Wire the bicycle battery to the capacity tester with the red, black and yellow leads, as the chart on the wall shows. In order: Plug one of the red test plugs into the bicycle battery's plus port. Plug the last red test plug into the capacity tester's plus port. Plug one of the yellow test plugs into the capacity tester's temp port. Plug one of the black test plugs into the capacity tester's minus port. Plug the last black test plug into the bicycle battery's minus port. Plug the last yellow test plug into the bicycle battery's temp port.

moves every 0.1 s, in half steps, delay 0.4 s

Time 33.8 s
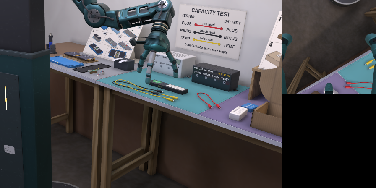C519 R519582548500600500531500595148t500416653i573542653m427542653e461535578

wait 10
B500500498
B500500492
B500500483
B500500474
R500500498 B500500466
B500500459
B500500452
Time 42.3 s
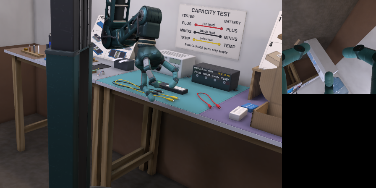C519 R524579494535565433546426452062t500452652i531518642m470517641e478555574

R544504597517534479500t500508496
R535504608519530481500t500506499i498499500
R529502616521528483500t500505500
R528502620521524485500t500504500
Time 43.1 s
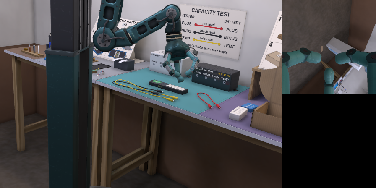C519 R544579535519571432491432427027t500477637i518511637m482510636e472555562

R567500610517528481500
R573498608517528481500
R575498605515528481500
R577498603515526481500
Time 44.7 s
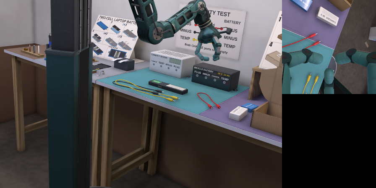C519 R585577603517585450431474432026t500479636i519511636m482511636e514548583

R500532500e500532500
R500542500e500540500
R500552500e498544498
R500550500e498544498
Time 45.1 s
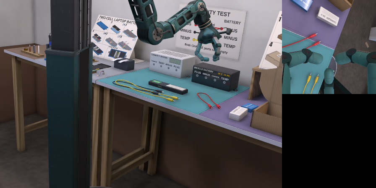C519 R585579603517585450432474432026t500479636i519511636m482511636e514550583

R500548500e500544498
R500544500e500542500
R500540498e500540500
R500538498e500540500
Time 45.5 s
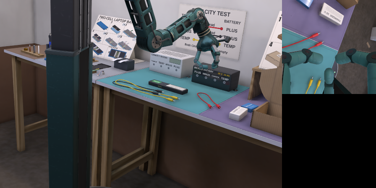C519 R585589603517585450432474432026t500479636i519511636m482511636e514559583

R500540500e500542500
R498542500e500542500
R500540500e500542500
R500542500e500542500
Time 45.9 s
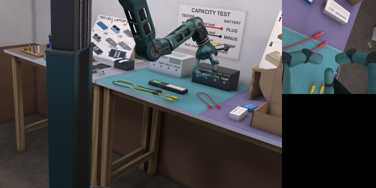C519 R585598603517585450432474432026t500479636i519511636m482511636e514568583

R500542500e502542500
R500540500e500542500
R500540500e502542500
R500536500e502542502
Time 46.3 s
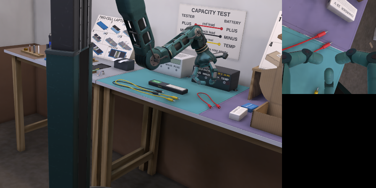C519 R585606603517585450432474432026t500479636i519511636m482511636e514575583

R500526500e504536504
hold
hold
hold
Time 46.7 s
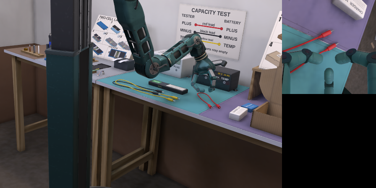C519 R585616603517585450432474432026t500479636i519511636m482511636e514586583

hold
hold
R503516484500502500500t500501500i499499500m501499500
R506532468500504500500
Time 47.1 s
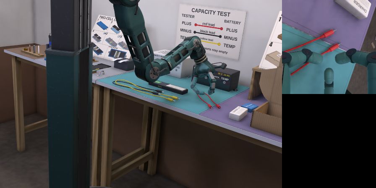C519 R585617603517585450432474432026t500479636i519511636m482511636e514588583

R505538460500506500500t500503499i496498498m503498498
R506536462500506500500t500499500i499500500m500500501
R504530474t500502499i497499499m502499499
R501522488t500501501i499500501m501500501
R502514498t500501500i499499500m501499500
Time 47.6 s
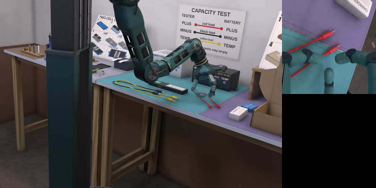C519 R586621599516585449430474433024t500480636i518510636m483510636e513590580

R500512500t500502499i497498499m503498499
R500508500t500501500i499500500m501500500
R500510500t500502500i497499499m503498499
R502512500t500502499i497498498m503498498
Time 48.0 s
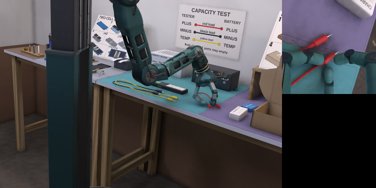C519 R587627594515585449429473435020t500481636i516509636m484509636e511590578

R502514500t500503499
Ri498499499m503498499
hold
hold
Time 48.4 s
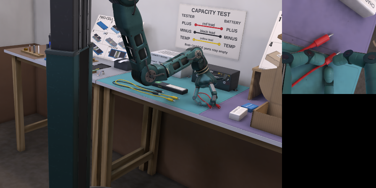C519 R586628594515585449429474435017t500483636i513508635m485508635e511590578

Rt500501500i499499500m503498500
R502508498
R504504498
R504500498t500501500
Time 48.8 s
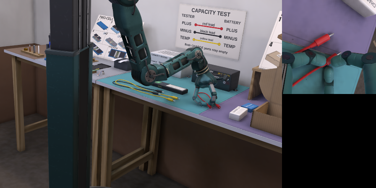C519 R586628594515585450429474434012t500485635i511506634m487508634e511590578

R502492498t500501500i499499500m502499500
R500484498t500502500m502499500
R500476500t500501500i500500501m501500501
R500474500
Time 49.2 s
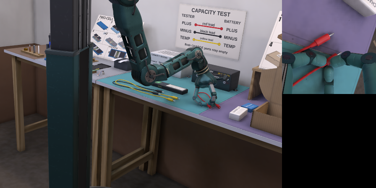C519 R586628594514585450429473435010t500486635i510506634m488507634e511590578

R500474502t500501500i500500501
R500484500
hold
Rm501499500
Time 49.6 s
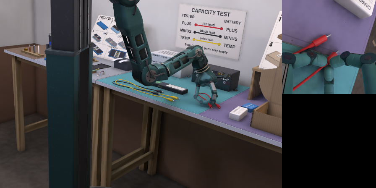C519 R587624594515585449429474435008t500487635i510506634m489506635e512590578

R500500500t500501500
R500496500i499499500m502499499
R500478502498494502500t500502499i498499499m503499498
R498456506496484504500t500503499i498499499
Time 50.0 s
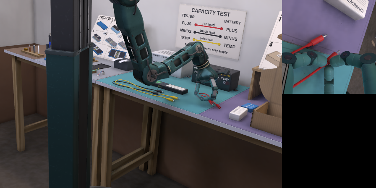C519 R587621594515585449429474435008t500487635i510506635m489506635e512590579

R492444527493470508500i498499499
R483442551489456513500m503498499
R477458580487440515500t500503498i498499499m504498498
R472478596487428517500t500504497i497498498m505497497
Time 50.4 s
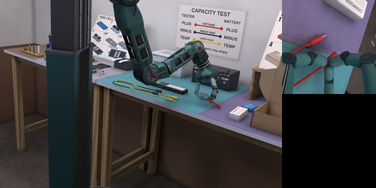C519 R587618594516585449431472433006t500487636i508505634m490506635e514589579

R468492596491424515500t500505497m506497496
R470496590495424510500i496498498m507496495
R473500584499422508500t500506497i496498498m508496495
R473502582502422506500
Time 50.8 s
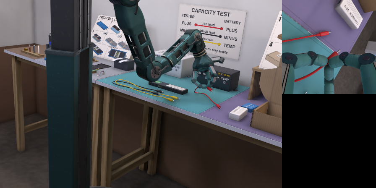C519 R584608604525583449456463418005t500488636i507504634m490506636e516587584

R475504582506422504500t500506496i496497497m508495494
R475506582510422499500t500506496m509495494
R477506586514422497500i495497497
R481508587518424495500
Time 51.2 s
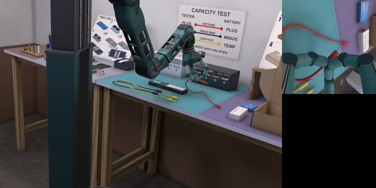C519 R577607627546583468517457412002t500489636i505503633m491505636e513586590

R488512593522426493500
R494520597523428491500
R510530590523438491500
R525538575522452493500
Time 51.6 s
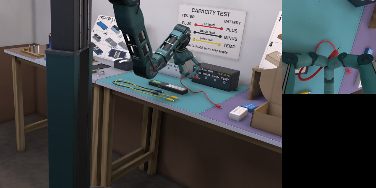C519 R572609646555583505563462432002t500489636i505503633m491505636e512587590

R531536554516470495500
R530528536510484495500
R519516519
hold
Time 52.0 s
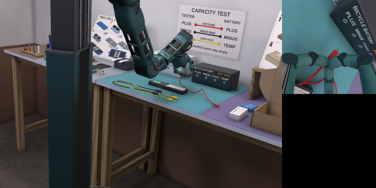C519 R572614666549576543586465464002t500489636i505503633m491505636e516585591

Rt500506496i496498497m508495494
Rt500505497i497498499m507496495
hold
hold
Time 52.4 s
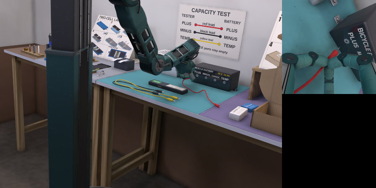C519 R576618674545572553589465471002t500489636i505503633m491505636e519583593

R511496511
R519490523498502502500
R519492523
R513498515
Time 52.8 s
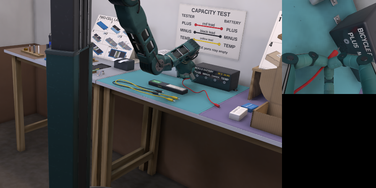C519 R577618674545572553589465471002t500489637i505503634m491505637e519583593

R508502507
R506504504
R506504502
R506502502
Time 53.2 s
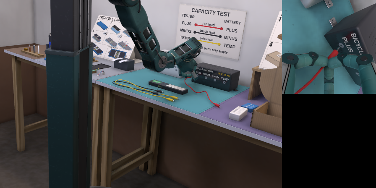C519 R580617677545573552589466470002t500489637i505503634m491505637e523579597

R504502504
R502500506
R504498508
R506498508t500506496i496498497m508495494
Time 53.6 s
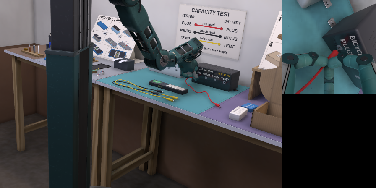C519 R581618678545573552589466470002t500489637i505503634m491505637e524578598

Rt500507496i495497497
Rt500507495i495497496m510494493
hold
hold
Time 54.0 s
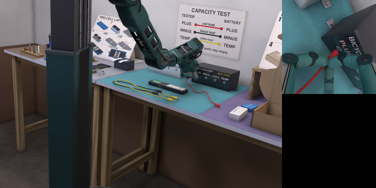C519 R582618679545573552589466470002t500489637i505503634m491505637e524577599

R507498510
R511498515
R515496517
R517496517
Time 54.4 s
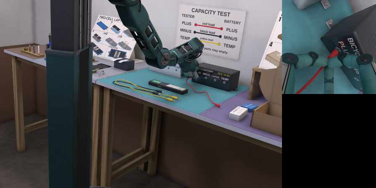C519 R582618679545573552589466471002t500489637i505503634m491505637e525577599

R515496517
R513494513
R513490513
R513488513
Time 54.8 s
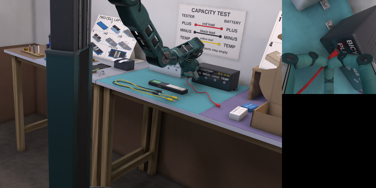C519 R583618681545573552589466471002t500489636i505503633m491505637e526575600

R506494506
R502498500
R498502496
R496502494
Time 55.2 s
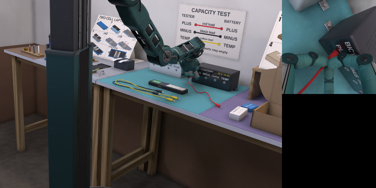C519 R583618681544574551590466471002t500489636i505503633m491505637e526575601

R496502494t500507496i496498497m508495493
Rt500506496i496498498m507496494
Ri495497497m508495493
Rt500507495m509495492
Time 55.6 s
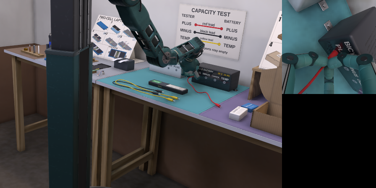C519 R583618681545572552589465470001t500489637i505503634m491505637e525576600

Ri494497496m510494492
Rt500503496i499499498m505497494
R500502498t500495500i507504501m497502498
Rt500489501i513507502m491505499
R498500496t500489502i512507503m490506501
R496496496t500493500i508505502m493504501
R496492494t500498499
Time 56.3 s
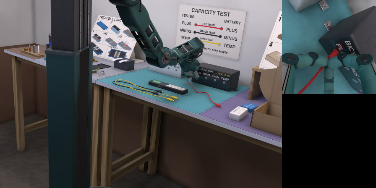C519 R583618681545572552589465470001t500490637i505503634m491505637e525576600

R491482491t500500499i503502501
R487474483500502500500i501501500
R480462469498506500500
R477456451494512502500
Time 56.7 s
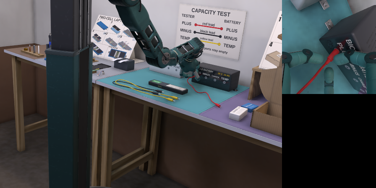C519 R583617680545573552589466470025t500478637i517510636m482510637e525577599

R487460429486532505500
R504470408479554509500
R514482403477568511500
R520492407479574509500
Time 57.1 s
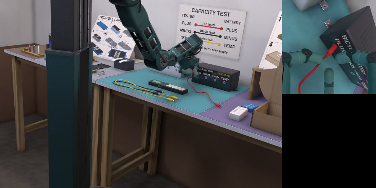C519 R579611675547573550588465468027t500478637i519511637m481511636e521580596

R523496412480578507500
R525496416484580505500
R525498420490580503500
R525500422494580500500
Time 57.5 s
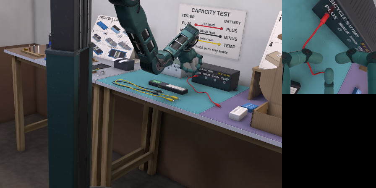C519 R580605658554580524576465445027t500478637i519511636m481511636e519582594

R525502420498580498500
R527502418502580496500
R529506414505580492500
R529510412507576490500
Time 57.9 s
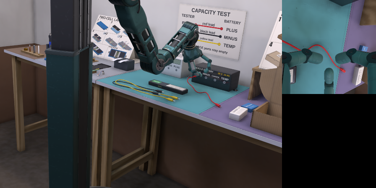C519 R585605636551584479530460414027t500478637i519511636m481511636e520582594

R525526414511570489500
R521540425511560487500
R517548449509544489500
R508548475507528492500
